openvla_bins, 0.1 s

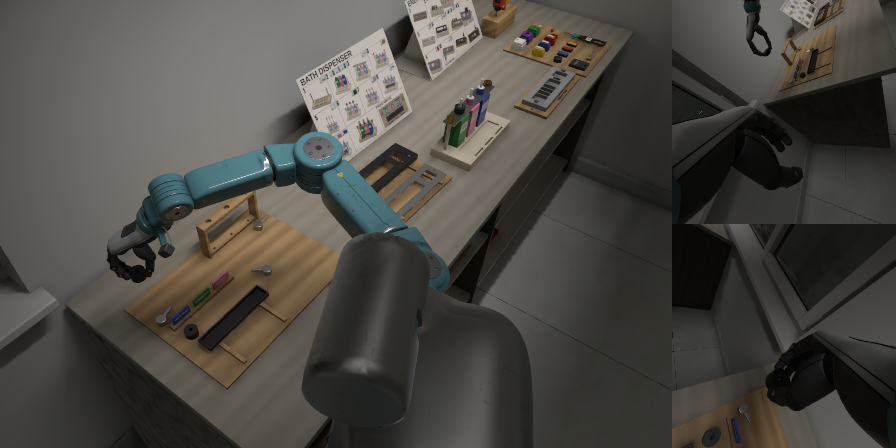R -403 97 1147, -1 70 72, -100 -2 1, 25, tips 15 28 124, 24 67 125, 6 68 125. L -465 473 813, 0 70 72, 12 71 -69, 35, tips 15 -22 124, 24 -72 126, 6 -72 125. Base. Camera 1139, 1 -70 -72

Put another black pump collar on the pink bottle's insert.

128 128 128 128 128 128 25 128 128 128 128 128 128 128 128 128 128 128 128 128 128 128 93 128 128 128 128 128 128 128 128 128 128 128 128
